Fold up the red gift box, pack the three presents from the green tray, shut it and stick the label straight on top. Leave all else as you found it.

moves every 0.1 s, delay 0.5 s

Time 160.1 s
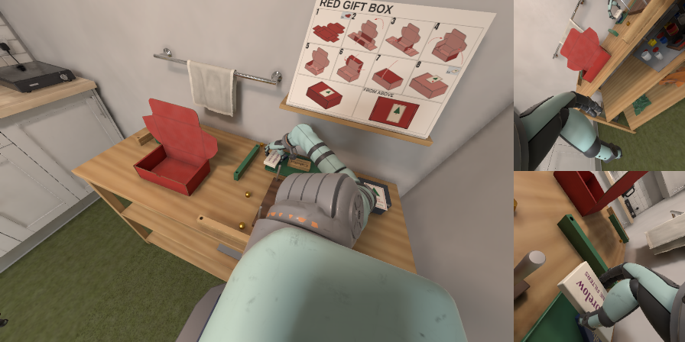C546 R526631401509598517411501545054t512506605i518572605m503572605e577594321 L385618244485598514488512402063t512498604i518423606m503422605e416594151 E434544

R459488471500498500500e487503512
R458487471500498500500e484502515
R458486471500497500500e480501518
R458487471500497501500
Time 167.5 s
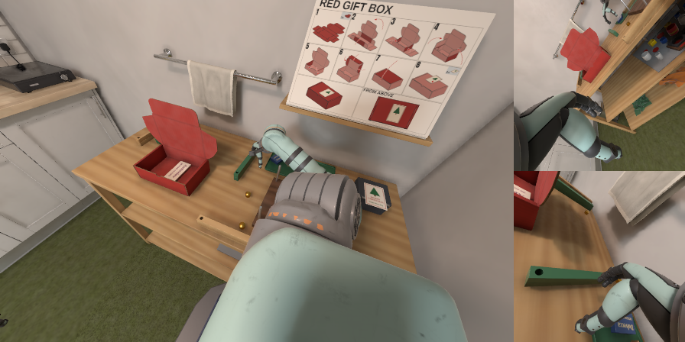C546 R511627392499600499470501595069t512498605i518580605m503580605e570601321 L385618244485598514488512402063t512498604i518423606m503422605e416594151 E434544

R555505507501518499500
R555504506501518499500
R555504506500518499500
R543504504500515499500
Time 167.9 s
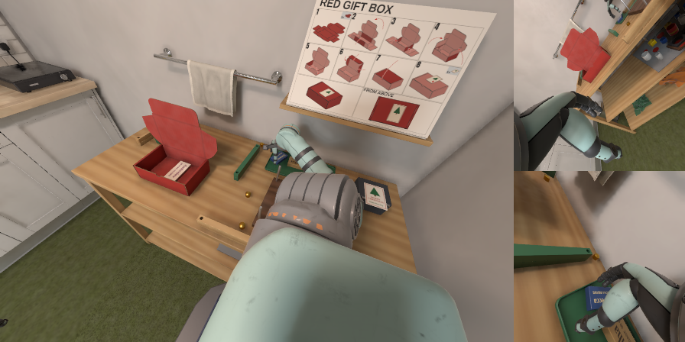C546 R533631404499600499499501600069t512498605i518580605m503580605e573601319 L385618244485598514488512402063t512498604i518423606m503422605e416594151 E434544

R521501501
R506499499
hold
hold
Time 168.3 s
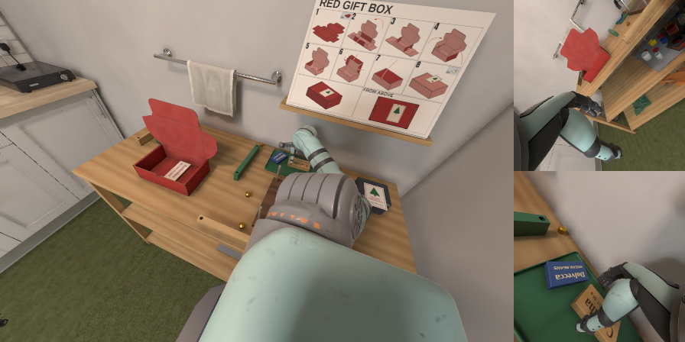C546 R553633407500600500522500598069t512498605i518580605m503580605e575600316 L385618244485598514488512402063t512498604i518423606m503422605e416594151 E434544

R501499499
R501501499
R502510499
R504520498501499501500
R503522498
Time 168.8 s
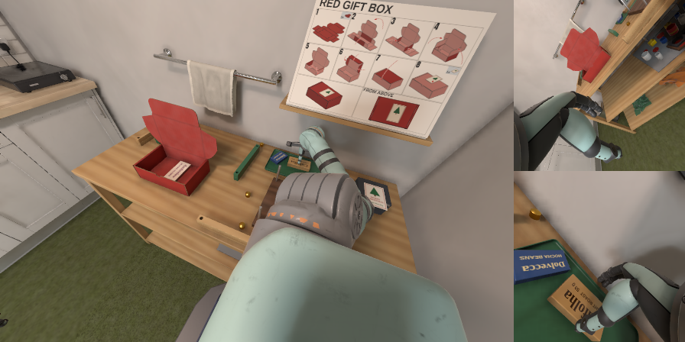C546 R562634408500600500531500595069t512498605i518580605m503580605e576599316 L385618244485598514488512402063t512498604i518423606m503422605e416594151 E434544

R502518499
R501509499
R500501499500500500500
hold
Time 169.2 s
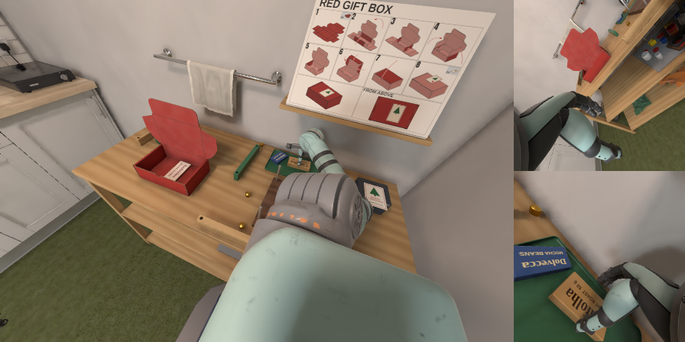C546 R562637408500600500531500595069t512498605i518580605m503580605e576600315 L385618244485598514488512402063t512498604i518423606m503422605e416594151 E434544

hold
hold
hold
hold
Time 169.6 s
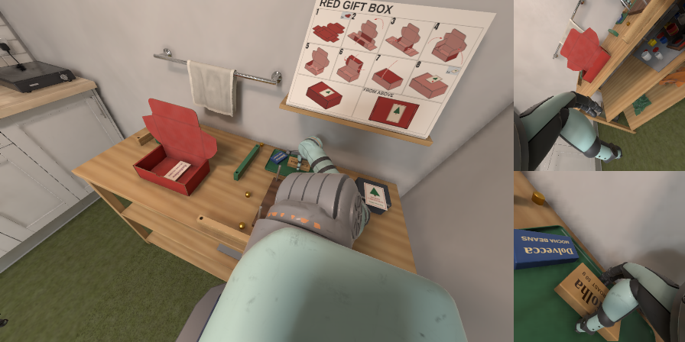C546 R563644408500600500530500595069t512498605i518580605m503580605e574602313 L385618244485598514488512402063t512498604i518423606m503422605e416594151 E434544

R500497498
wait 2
R501498499
hold
Rt500505500i500495500m500495500
hold
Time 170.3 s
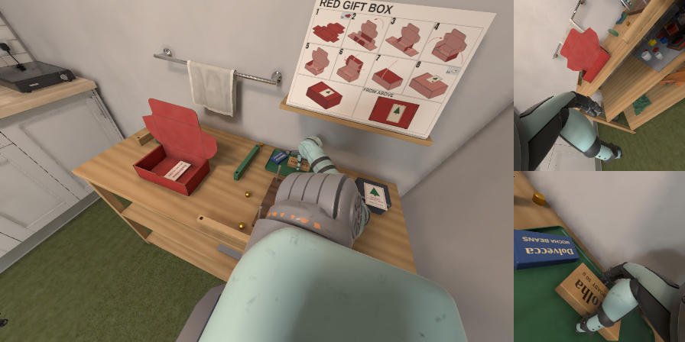C546 R563644408500600500530500595069t512498605i518580605m503580605e574602314 L385618244485598514488512402063t512498604i518423606m503422605e416594151 E434544

Ri500495500m500495500
Rt500504500i500495500m500495500
Rt500504500i500495500m500495500
Rt500504500i500495500m500495500
Rt500504500i500495500m500495500
Rt500501500i500499500m500499500
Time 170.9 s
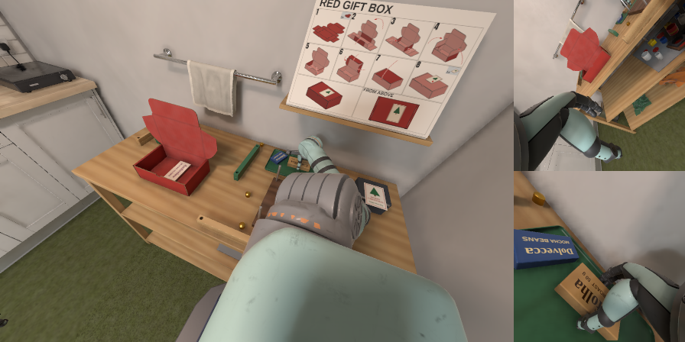C546 R563644408500600500530500595061t513502605i518576605m503576605e574602313 L385618244485598514488512402063t512498604i518423606m503422605e416594151 E434544

Rt500506500i500496500m500499500
Rt500512500i500494500m500498500
Rt500514499i500493499m500497499
Ri500492499m500495499
Rt501513499i500491499
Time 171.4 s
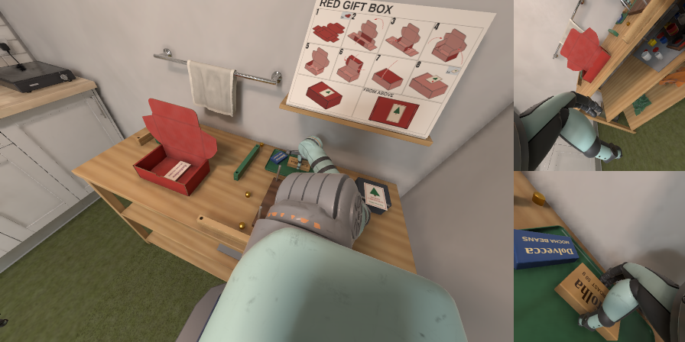C546 R563644408500600500530500595053t513505605i518571605m503571605e574602313 L385618244485598514488512402063t512498604i518423606m503422605e416594151 E434544

Rt501512499
R499493499
R498485499
R496477499
R492471498
R492475498
R496486499
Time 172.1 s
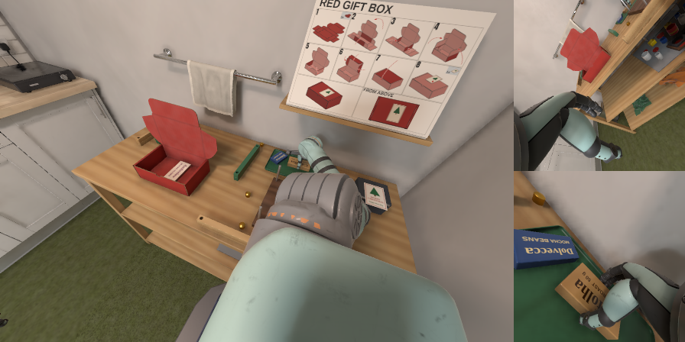C546 R563644408500600500530500595051t512507605i518570605m503571605e574602313 L385618244485598514488512402063t512498604i518423606m503422605e416594151 E434544

R500495499
hold
hold
hold
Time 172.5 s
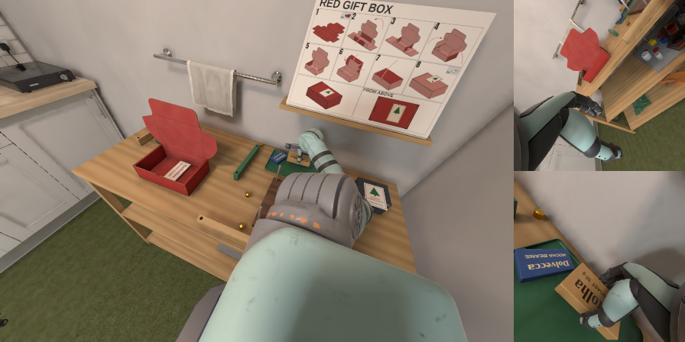C546 R559633408500600500530500595051t513507604i518570605m503571605e576600315 L385618244485598514488512402063t512498604i518423606m503422605e416594151 E434544

R479496497500493500500
R458494495500485500500
R450493494500482500500
R450493494500482500500
R451493493500482500500
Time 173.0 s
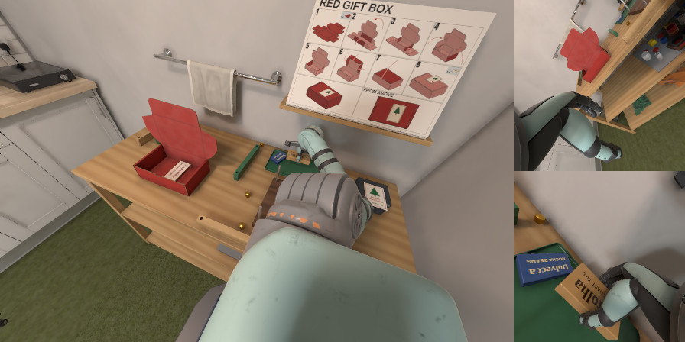C546 R559633408500600500530500595051t513507604i518570605m503571605e576600315 L385618244485598514488512402063t512498604i518423606m503422605e416594151 E434544

R451492490500482501500
R454491483500483501500
R457490477500483500500
R458490473500483501500
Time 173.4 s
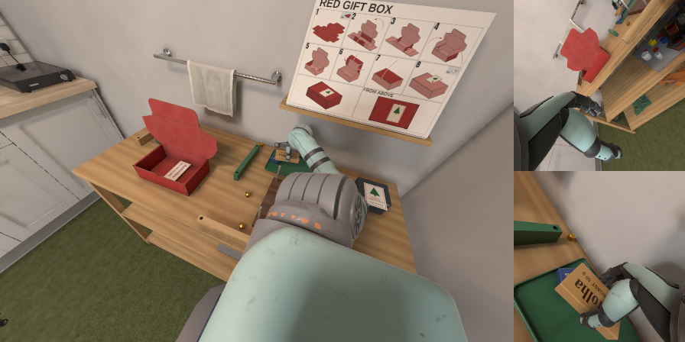C546 R542631406500600500510500600051t513507604i518570605m503571605e574600317 L385618244485598514488512402063t512498604i518423606m503422605e416594151 E434544

R458489470500483501500
R459489469500483500500
R459490469499483501500
R459489470499483501500
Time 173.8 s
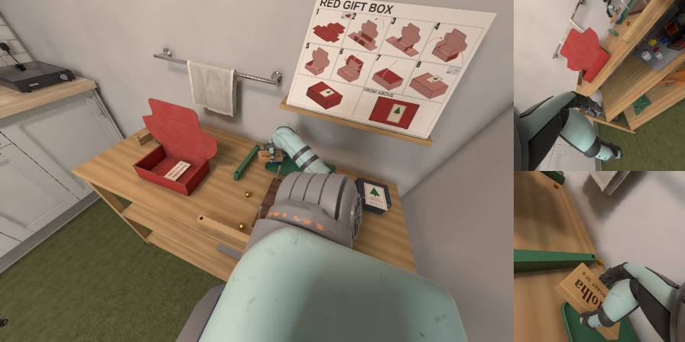C546 R522628400501600500484500599051t513507604i518570605m503571605e571601320 L385618244485598514488512402063t512498604i518423606m503422605e416594151 E434544

R458489470500484500500e487501512
R458489470500484501500e484502514
R458488471499484501500e482500517
R458489473499485500500
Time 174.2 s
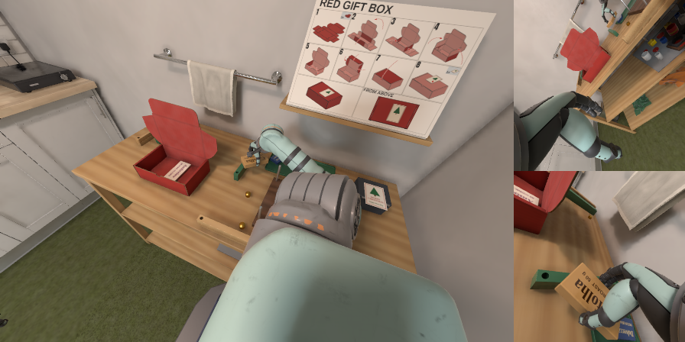C546 R503625387501600501459500591051t513507604i518570605m503571605e570601322 L385618244485598514488512402063t512498604i518423606m503422605e416594151 E434544

R458489476500485501500
R456492483500484501500
R454494492499485500500
R452497501499486500500e458501519
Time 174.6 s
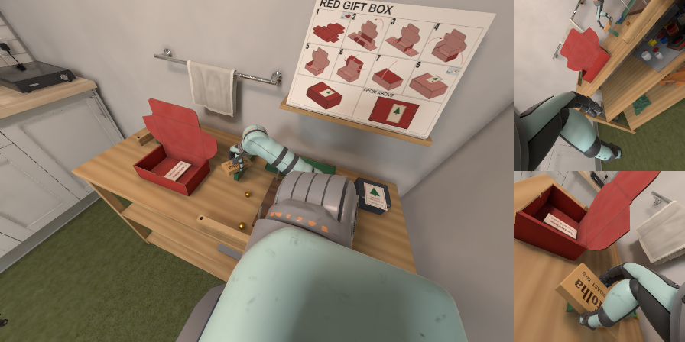C546 R485621375500600501438500579051t513507604i518570605m503571605e565601327 L385618244485598514488512402063t512498604i518423606m503422605e416594151 E434544

R451499509500486501500e455503515
R451500514500487501500e454500513
R453500517500489501500e454498511
R454499520500491501500e453496509
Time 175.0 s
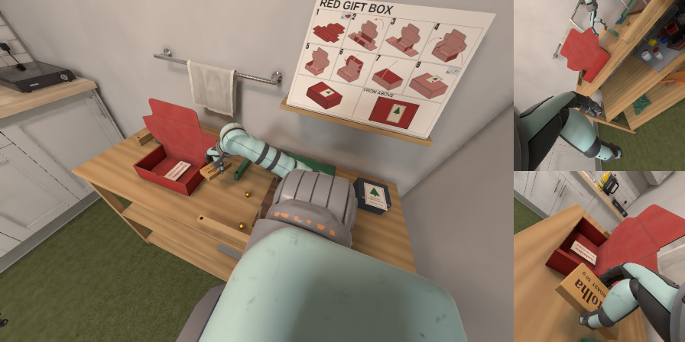C546 R466618366501600501422500562051t513507604i518570605m503571605e554600336 L385618244485598514488512402063t512498604i518423606m503422605e416594151 E434544

R455500523500493501500
R455500524500494501500
R459500522501495501500
R475499514501497501500
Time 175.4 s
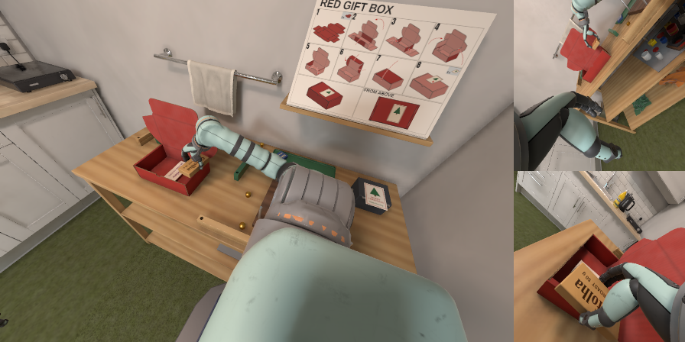C546 R445618370501600500411501546051t513507604i518570605m503571605e535600343 L385618244485598514488512402063t512498604i518423606m503422605e416594151 E434544

R492498504
hold
hold
R501498499501500501500
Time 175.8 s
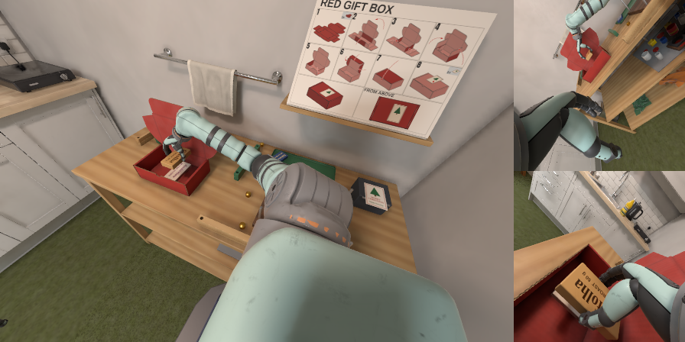C546 R425619380501600499407501535051t513507604i518570605m503571605e514596347 L385618243485598514488512402063t512498604i518423606m503422605e416594150 E434544

hold
R500509500
R499527501500501500500
R500537501
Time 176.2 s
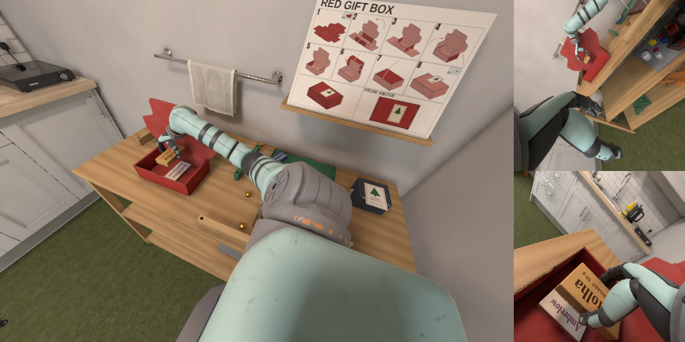C546 R421619382500600499406501534051t513507604i518570605m503571605e507594347 L385618243485598514488512402063t512498604i518423606m503422605e417594150 E434544

R500536501
R500529500t502512499i499491500
R500520499
R501511499
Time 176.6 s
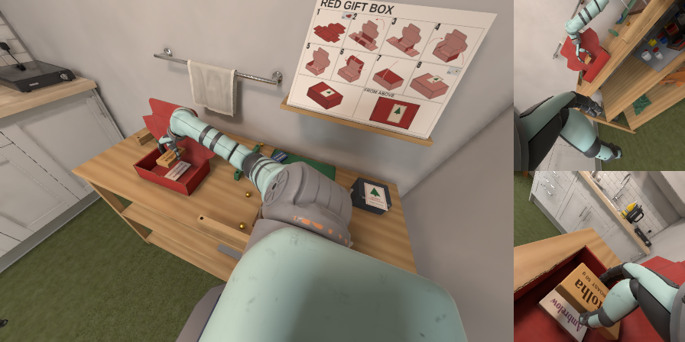C546 R420623382500600500406500534051t513507604i518570605m503571605e508595346 L385618243485598514488512402063t512498604i518423606m503422605e417594150 E434544

R501504499
hold
hold
hold
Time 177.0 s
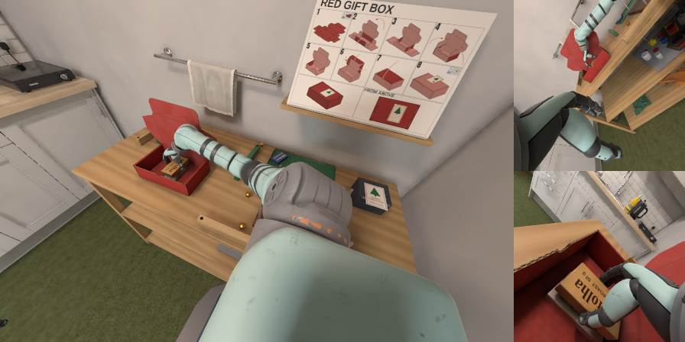C546 R420638383500600500406500535051t513507604i518570605m503571605e507600343 L385618243485598514488512402063t512498604i518423606m503422605e417594150 E434544

Rt500506500i500496500m500498500
Rt500501500i500500501m500500501
R501498499t500499500i500501500m500501500
Rt500498500i500502500m500502500
Rt500498500m500502499
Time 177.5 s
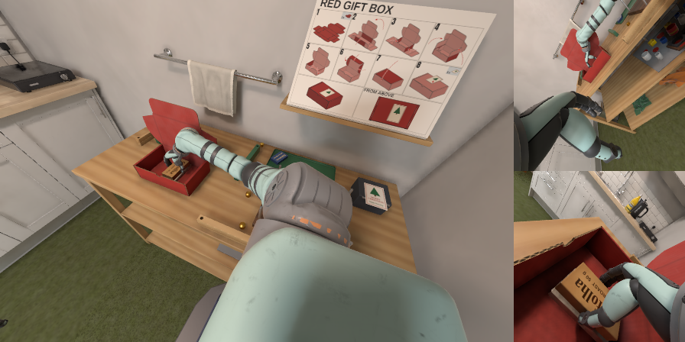C546 R420640383500600500406500535051t514507604i517570605m503570605e506601342 L385618244485598514488512402063t512498604i518423606m503422605e416594151 E434544

Rt500497500i500503500m500503500
Rt500494500i500506500m500506500
Rt499496500
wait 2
R501491499
R501478499
R502466499
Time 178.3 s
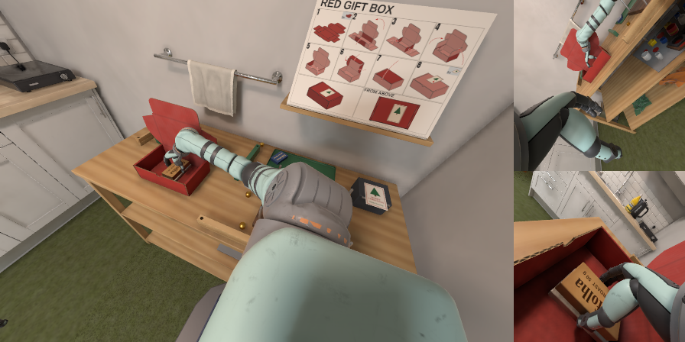C546 R420640383500600500406500535060t514502604i517575606m503575605e507601342 L385618243485598514488512402063t512498604i518423606m503422605e417594150 E434544

R504458498
R512460493500501500500e508494506
R524471485502503499500
R535483479503504498500
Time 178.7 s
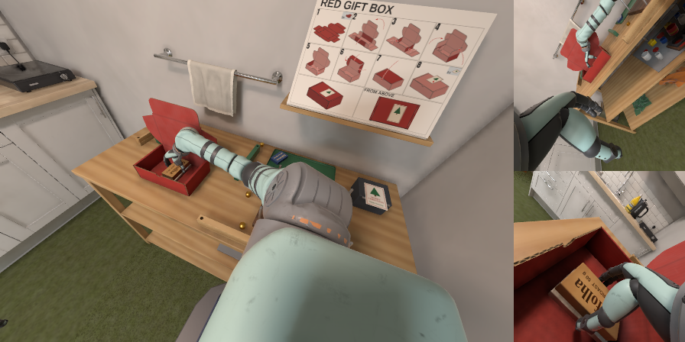C546 R420639383500600500406500535066t513500604i517578606m503578605e507600342 L385618243485598514488512402063t512498604i518423606m503422605e417594150 E434544

R544491475503505498500
R549495475502506498500
R550496477502505498500
R551497481502505499500e547502489
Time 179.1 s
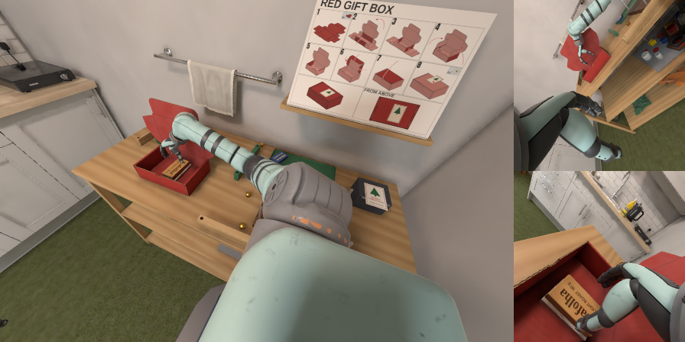C546 R422623382500600500406500535066t513500604i517578606m503578605e510597345 L385618243485598514488512402063t512498604i518423606m503422605e417594150 E434544

R553498485501505499500e548501485
R553499491500504498500e547498484
R552501498500504498500
R550505507500505499500
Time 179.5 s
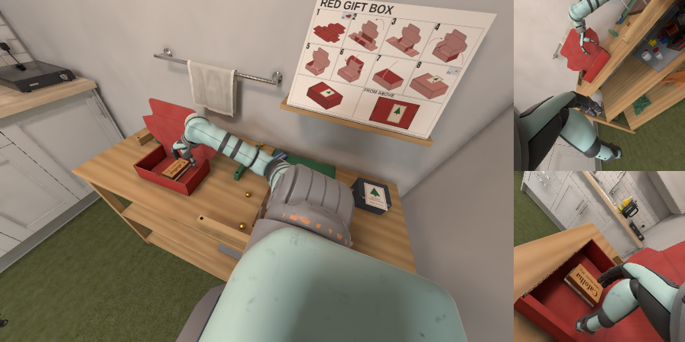C546 R440619373502600505409499542066t513500604i517578606m503578605e528599345 L385618243485598514488512402063t512498604i518423606m503422605e416594150 E434544

R548509518500505499500
R547511525501505499500e527500478
R545511527501505499500e522501479
R545511528501505499500e518500482
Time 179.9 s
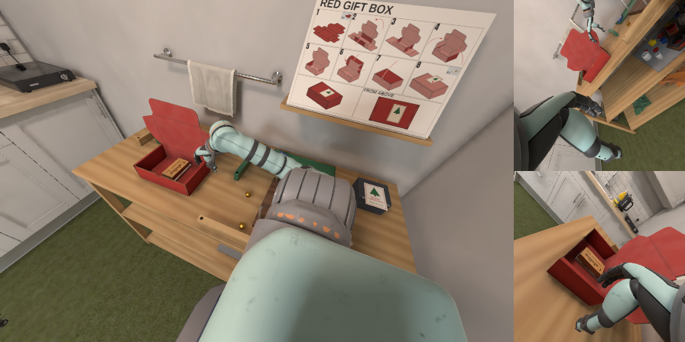C546 R462618367503600508412499548066t513500604i517578606m503578605e549599339 L385618244485598514488512402063t512498604i518423606m503422605e416594151 E434544

R545511529501505499500e514499486
R544511530501505499500e511498489
R543510531501505499500e508498493
R543509531501504500500e505498497
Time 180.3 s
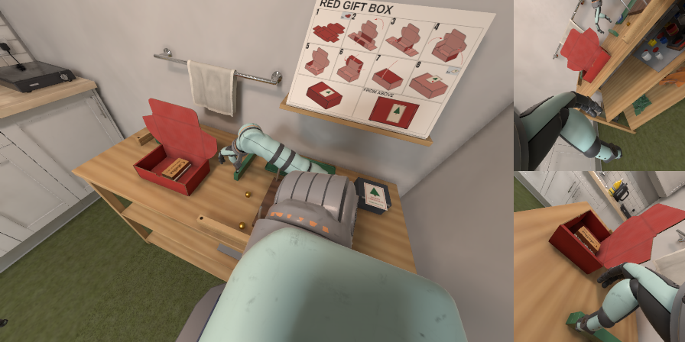C546 R483621374505600508416499554066t513500604i517578606m503578605e565598330 L385618244485598514488512402063t512498604i518423606m503422605e416594151 E434544

R542509531500504500500e502498500
R541508532500505500500
R541507533501505501500
R541506534502504502500
